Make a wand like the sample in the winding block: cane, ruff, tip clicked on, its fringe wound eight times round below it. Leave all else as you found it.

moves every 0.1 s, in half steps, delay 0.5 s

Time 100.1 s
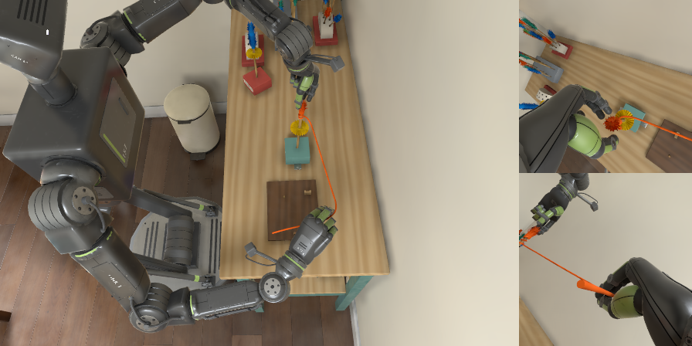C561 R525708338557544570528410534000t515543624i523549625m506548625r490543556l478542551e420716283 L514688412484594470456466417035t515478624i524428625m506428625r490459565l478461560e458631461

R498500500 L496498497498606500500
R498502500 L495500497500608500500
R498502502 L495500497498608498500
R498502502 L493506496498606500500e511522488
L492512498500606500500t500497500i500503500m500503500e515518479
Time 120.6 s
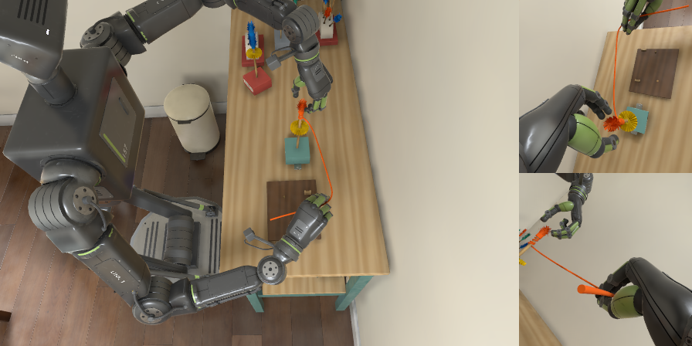C561 R523712349557544570528410534000t515543624i523549625m506548625r490543556l478542551e419719287 L514688411477594526438465571034t515478624i524429625m507429625r490459566l479461559e456639468

Lt500496500i500504500m500505500
R495498503 L495498503500498498500t500496500i500503500m500505500
R493498507 L493500507500488500500t500496500
R489498512 L492500509500472500500t500498500i499500500m500501500
R491498514 L494500509500440500500t501492497i499502499m500503498r500499498l500500499
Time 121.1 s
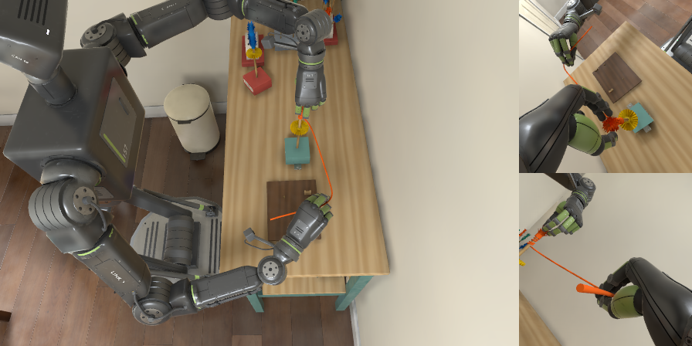C561 R523711348557544570528410534000t515543624i523549625m506548625r490543556l478542551e419719287 L514690411502594534506466594023t515473624i524435625m507434625r490460566l479461559e460645463

R493498513 L498498508500412500500t501485495i499505498m499506497r500500497l500500497e487486524
R496496509 L501498506502400500500t501484495i499506498m499508497r500500497e483478523
R497496505 L501498504502396498500i499507498m499509496r500500497
R497498504 L502498502500396498500m500510496r500500497l501500498
R497498504 L499498504500396500500r500500497l501499498
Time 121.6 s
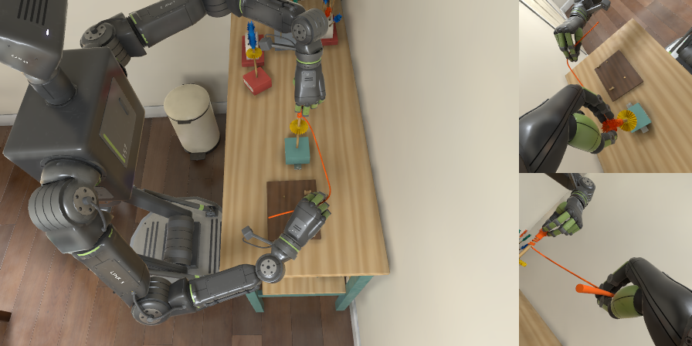C561 R522711350557544570528410534000t515543624i523549625m506548625r490543556l478542551e418719287 L513691413497594534491466594018t515471625i523439625m507437626r490460566l479461559e459645466

R497498505 L499498504500396500500t501491498i500503499m500508497r500500497l501499498e497474495
L499498504500396500500r500500497l500500498
R497498504 L497498505502396500500l500500498
R497496504 L497498505502396500500t502490497r500499497l500500498
R497498504 L497498504500396500500t502488497i499503499e510480473
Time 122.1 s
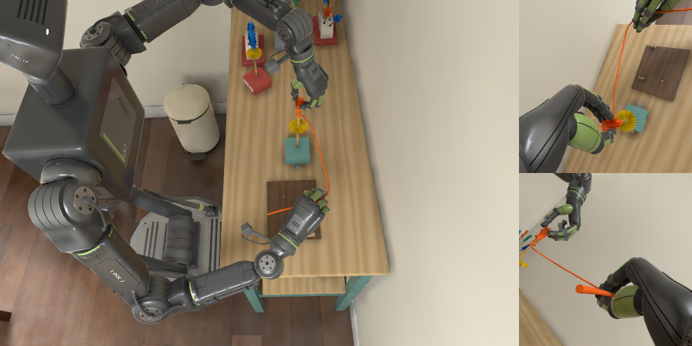C561 R522711352557544570528410534000t515543624i523549625m506548625r490543556l478542551e418720288 L512691413472594520423466554014t515468624i523440625m506436625r490460562l479460556e455640472

R497498504 L495498503500396500500t502487496i499504499m500509496l500499499
R497498505 L493498503500396500500t501486496i499505499r499499499l500499499
L493498503500396500500t501485495m500510496
R497496504 L493498503500396500500m499510496r499499499l500499499e515496466
R497496505 L493498503502398500500r500498499
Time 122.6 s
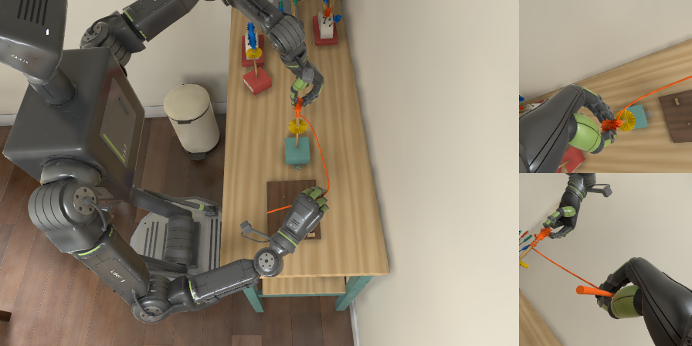C561 R521711353557544570528410534000t515543624i523549625m506548625r490543556l478542551e418720288 L512691414470594485416466458015t515468624i523440624m506437625r491460558l479460552e455635469

R497498505 L492498500502398500500
R497498505 L492498498500404500500t502489496i500504498m500509496e510498471
L496498499500440500500t502491498i500503499m500508497e504492480
hold
L498498502498496500500
